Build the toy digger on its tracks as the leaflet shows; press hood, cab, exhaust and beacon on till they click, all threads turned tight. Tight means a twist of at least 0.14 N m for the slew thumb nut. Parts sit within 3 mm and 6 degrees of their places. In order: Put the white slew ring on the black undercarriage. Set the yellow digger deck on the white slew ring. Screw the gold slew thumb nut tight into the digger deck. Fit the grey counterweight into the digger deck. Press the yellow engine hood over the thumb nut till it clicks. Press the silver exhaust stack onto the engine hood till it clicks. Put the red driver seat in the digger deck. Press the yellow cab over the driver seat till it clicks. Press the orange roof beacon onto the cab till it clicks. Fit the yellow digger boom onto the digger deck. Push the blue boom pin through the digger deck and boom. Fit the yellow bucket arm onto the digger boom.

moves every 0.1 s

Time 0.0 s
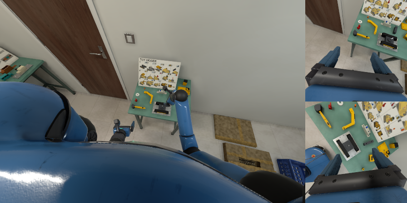C560 R533669354486588546551467579094e554647254 L455678309501568574600500498094e447616189

hold
R502501499 L501501502e487503504
R506504497500500502500 L502503507500499500500e467508511
R514509494500500504500 L504506516499496500500
R523513492500500506500 L506509526499493500468
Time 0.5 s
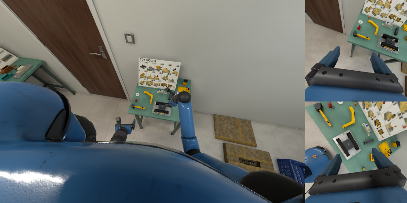C560 R538672352483587546552469579094e555648252 L457680314499568573600500502087e435620195

R531519489500499510500 L508512536500489500500
R538523486500499513500 L512515544500485500500
R543526484500499516500 L514517547499483500500
R544527483500499517500 L514517548499481500500
R543525483500500517500 L514517548499480500500
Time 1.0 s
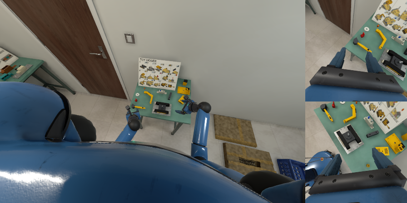C560 R560685343458579545557484580094e560650242 L463689339477569569595500532062e433641227

R541524484500500517500 L513517547499480500500
R538522485500499515500 L512517547499481499500
R534520487500499512500 L513517546499482499500
R529516489500500509500 L513515542499484500500
R523513491500500506500 L511513537499487500500
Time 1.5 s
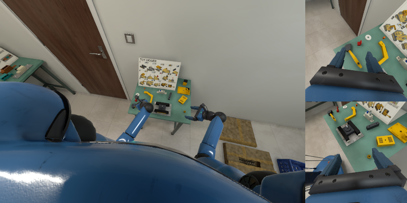C560 R579696336440566545559498581094e567649244 L470699363455570556578500562062e453650260

R516509494500500503500 L509511530499491499500
R509506496499500502500 L507508523500494499500
R504502497 L505505516500496499500
R501500499 L503504510500497500500
L501502505
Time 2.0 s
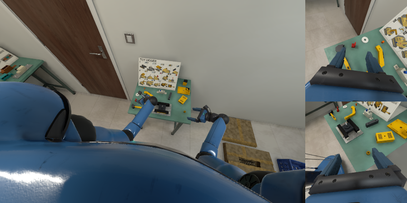C560 R583698335438564545559500581094e570648246 L473703374450570551571500570062e463648275

R500500500
hold
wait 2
B504500502
B511501505
B519501508
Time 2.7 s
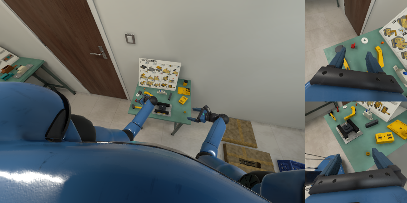C560 R583698335438564545559500581094e570648248 L473702375450570551572500570062e463649277

L501502503 B525502511
B529502513
B532502514
B533502514
B531503514
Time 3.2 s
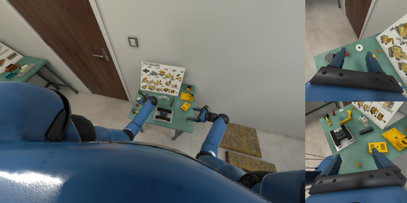C560 R582699334438564545559500581094e570648246 L473703374450571551572500570062e463648275

B528502513
B524502511
B519501508
B512501505
B505500502
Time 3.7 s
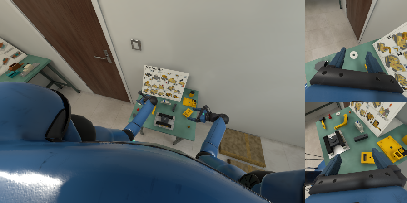C560 R582699334438565545559501581094e570648245 L473703373450571550572500570062e463648275

hold
R500498497501500500500
hold
hold
hold
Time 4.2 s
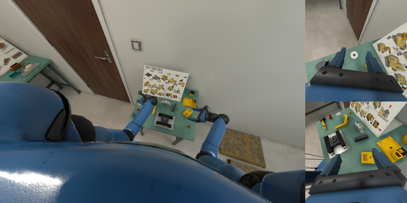C560 R583698335438564545559500581094e570648247 L473702374450570551572500570062e463648277

L502504500
L504507497
L506514496
L505520497
L502520500
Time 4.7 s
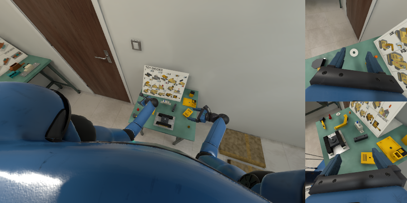C560 R583698335438564545559500581094e570648247 L475709373450570551572500570062e464648277

L499517504
L497512504
L498507502
L499503501
L499502500
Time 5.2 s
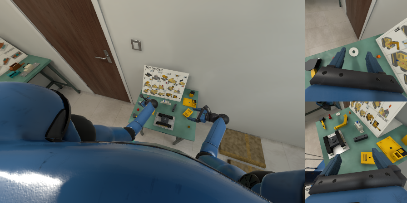C560 R583698334438564545559500581094e570648246 L475715374450570551572500570062e465647279

hold
hold
hold
hold
hold
hold
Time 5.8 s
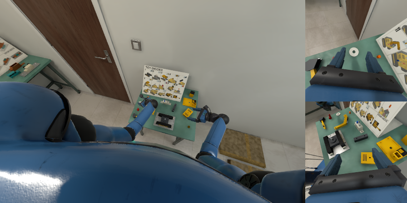C560 R583698334438564545559500581094e570648246 L475715374450571551572500570062e465647279

hold
L500499499
hold
hold
L497505501
L494511502
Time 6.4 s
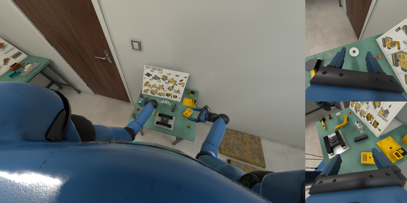C560 R583698335438564545559500581094e570648246 L474716374450571551572500570062e465647280

L491518505
L489523508
L490521508
L493516507
L495511505
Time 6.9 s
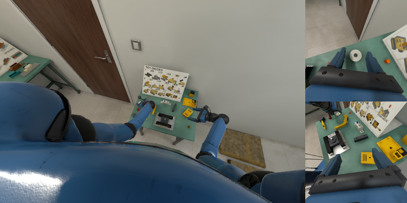C560 R583698334438564545559500581094e570648246 L469726378450570551572500570062e467645286

L496507503
L498503501
hold
hold
L500500500500500500467
hold
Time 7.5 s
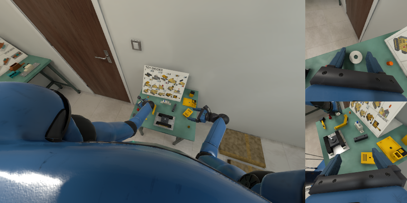C560 R583698335438564545559500581094e570648246 L468728379450571551572500570062e467645288

hold
hold
hold
hold
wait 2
L500494499
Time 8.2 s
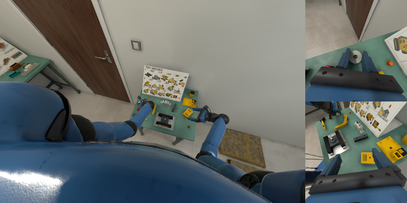C560 R583698334438564545559500581094e570648246 L468728379450571551572500570038e467645288

L502487499500501500500
L508480494500505500500
L516476488500511500500
L528479479500517500500
L539483471500522500500
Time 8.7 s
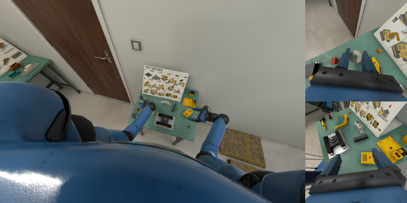C560 R583698334438564545559500581094e570648246 L478717372462571559584500554038e462649275

L545486467501527500500
L547487466501530500500
L547487466500531500500
L547487466500531500500
L547488466500531500500
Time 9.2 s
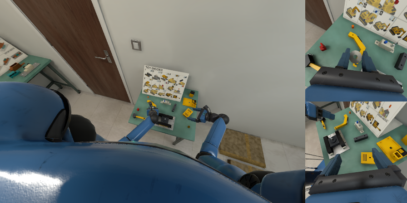C560 R583698335438564545559500581094e570648246 L503710353499570571600501501038e451650257

L547488465500531499500
L547488464500529499500
L545488465500526499500
L539490469500521500500
L532494474499516500500
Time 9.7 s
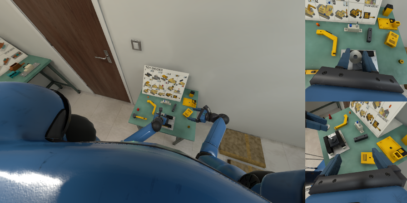C560 R583698335438564545559500581094e570648246 L526704335531570564590501456038e443649253

L522504482499510500500
L513512490500505499500
L506514495500502499500
L502512498500501500500
L501508499
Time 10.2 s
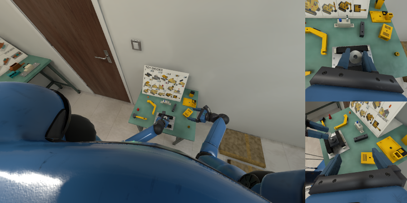C560 R583698334438564545559500581094e570648246 L532709331536570562586500449038e444649254

L500504500
L500501500
hold
hold
L500502501
L501504501
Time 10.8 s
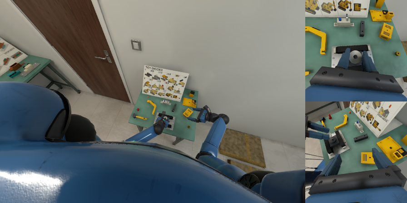C560 R583698335438564545559500581094e570648246 L532710331536570561586500449038e444650254

L500507501
L500509500
L500507500
L500504500
L500502500
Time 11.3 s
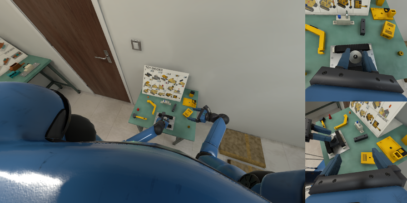C560 R583698335438564545559500581094e570648246 L532714331536570561586500449038e445650255

hold
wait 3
L499500500
L499501501499500500500
L500502501
L500504500
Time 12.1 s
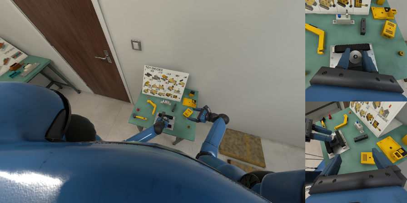C560 R583698335438564545559500581094e570648246 L532715331536571561586500449038e446650255

L500505500
L500505500
L500505500
L500505500
L500505500
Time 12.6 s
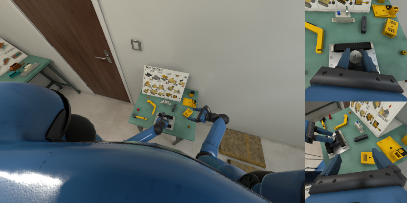C560 R583698335438564545559500581094e570648246 L532718331536571561586500449038e446650256

L500505500
hold
L499502499
hold
hold
L500500500500500500500
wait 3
L500500500500500500512
hold
hold
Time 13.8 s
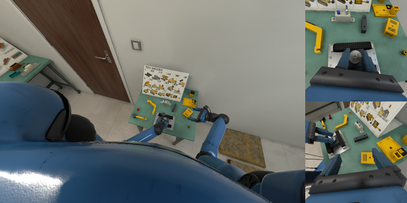C560 R583698335438564545559500581094e570648246 L532719331536570561586500449038e447650256

hold
hold
hold
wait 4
L500500501
hold
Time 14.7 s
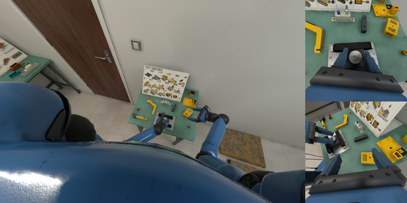C560 R583698335438564545559500581094e570648246 L532719332536570561586500449050e447650256

hold
R502500502501498498500 L498496497
R504501504503496494500 L496491494
R506501508505494489500 L493484493500499500500
R509501512507490485500 L488478495500497500500
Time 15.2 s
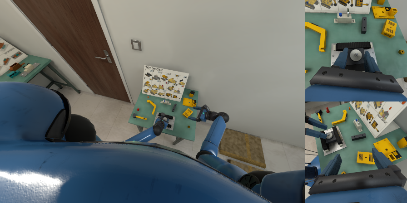C560 R585699337443569544552488585094e570648248 L529713329535570562587500450050e444649254

R511502514509486480500 L476479505500495500500
R512503515510483476460 L465483517501492500500
R512503515510482475500 L457487527502489499500
R512502515510481475500 L453491532502488499500
R511501514509480476500 L452492534502486500500
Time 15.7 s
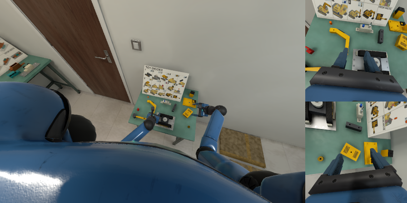C560 R592700345462583542508457590076e571646253 L508706341524569568594500467050e439648246

R511501512508479476500 L452492534502485500500
R511501512508479476500 L451492534502485500500
R511501513507479476500 L451493533503485500500
R511501513506478476500 L452493533503485500500
R511501513505477476500 L454493532502487500500
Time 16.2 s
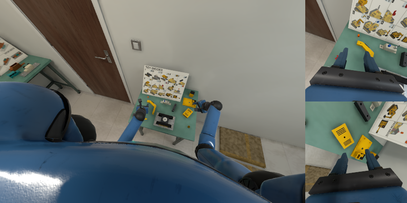C560 R598701353485589543451456575054e571646256 L481702360505566575600499493050e446648244

R511501513504478477500 L459493528501489500500
R511501513504478477500 L465494524501491501500
R511501514503477477500 L472496519501493501500
R511502514503478477500 L478496515501495500500
R510504513502480479500 L485497510501497500500
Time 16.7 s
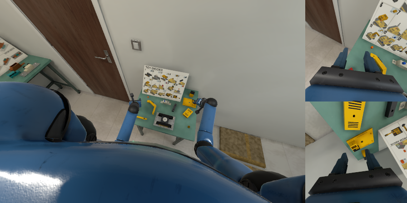C560 R604702360505589546411483542054e570645259 L465699371495565576600500507050e451649248

R508507512501483482500 L491498506
R507510511501488487500
R506513510500492492500
R504513507
R502511504 L500500500
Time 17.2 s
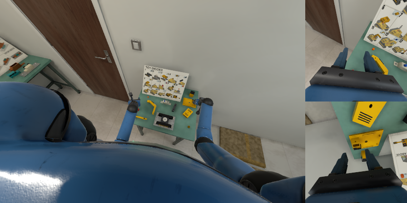C560 R607709365512587548403500526054e571643264 L464699372495565576600500507050e452650249

R500507502 L500500500500499500500
R500503500
R500501500
hold
hold
R500505501
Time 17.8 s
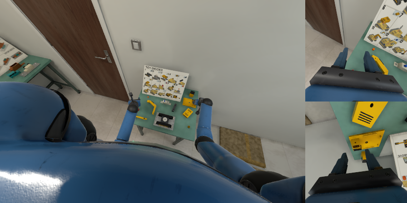C560 R607710366513587548404499526054e571642265 L464699372494565576600500508050e452650250

R500512504
R501521508
R502526510501501499500
R502524509
R501519508
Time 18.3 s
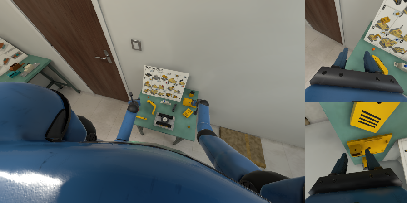C560 R608722370514586548404500527054e574638273 L464699372494565576600500508050e451650249

R501512505
R501507502
R501503501
hold
R500500500
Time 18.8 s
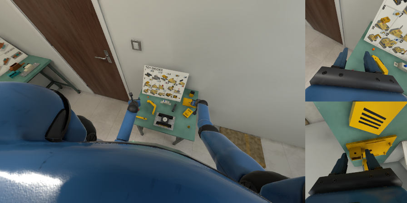C560 R608725372514586548404500527054e576634279 L464699372494565576600500508050e452650250

R500500499499500500467
hold
hold
hold
hold
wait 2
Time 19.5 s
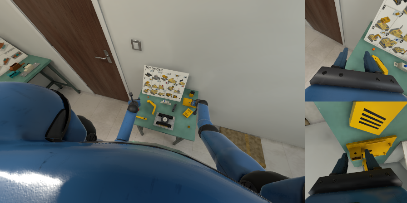C560 R608725372514587548404500527044e576634279 L464699372494565576600500508050e452650249

hold
hold
hold
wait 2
R500494500
R499487498
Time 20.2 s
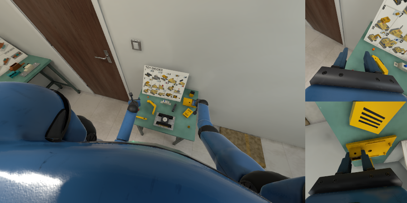C560 R608724371514587548404500527031e575635278 L464699372494565576600500508050e451650249

R495480490
R490476479
R480479466
R470484456
R462487454
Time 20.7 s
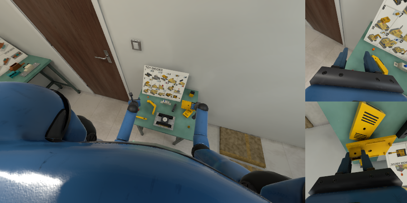C560 R598713355514587548404500527031e566646256 L464699372494565576600500508050e451650250

R456487457
R452487462
R450487465500500501500
R447487468
R445487470
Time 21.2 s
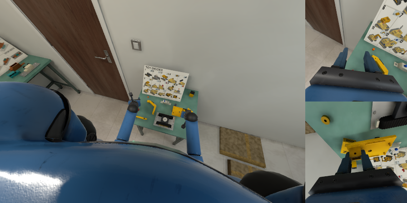C560 R570706335514587548404500528031e557650229 L464699372494565576600500508050e452650249

R445488472
R446488475
R451490479
R457493483
R469503488
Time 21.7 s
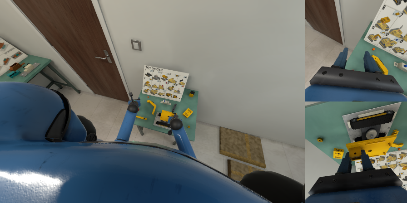C560 R545701323514587548404500528031e561649219 L464699372494565576600500508050e452650250

R480512493
R490514497
R496512499
R499508500
R500504500
